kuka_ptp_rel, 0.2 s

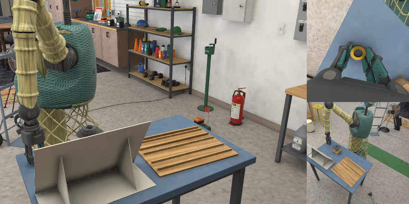R joints 169 42 -80 133 52 -5 -101, 124 -669 19, 1 0 -100, 54 84 0, 38. Torso joints 677. Base. Camera 772 -1744 716, -11 93 -35, 99 12 1

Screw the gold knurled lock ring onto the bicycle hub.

PTP_REL {A1 -1.11, A2 -1.70, A3 0.24, A4 0.51, A5 -0.15, A6 -1.46, A7 0.63}
GRIP(27.1)
